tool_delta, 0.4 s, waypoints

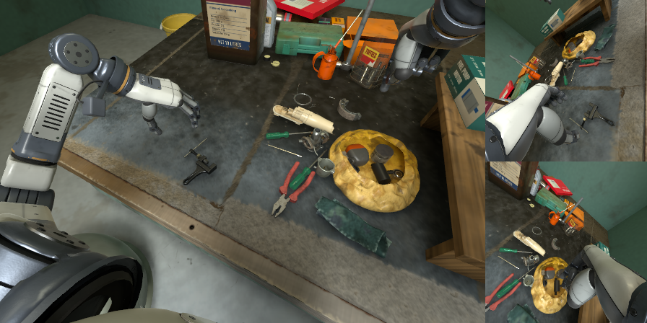R 252 237 341, 0 100 0, 41 0 91, 0, tips 21 44 81, 17 48 125, 6 44 75, -10 40 66, -22 39 59. L -160 376 384, 2 100 9, -95 4 -30, 70, tips 15 -8 125, 21 -92 126, 4 -94 125, -12 -93 122, -28 -94 107. Camera 557, 0 80 60, 100 0 0

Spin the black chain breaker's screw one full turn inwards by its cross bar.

Rt500500500i500500500m500500500r500500501l500500500 L508492532503498534507t500507500i500500499m500501500r500499500l500499500
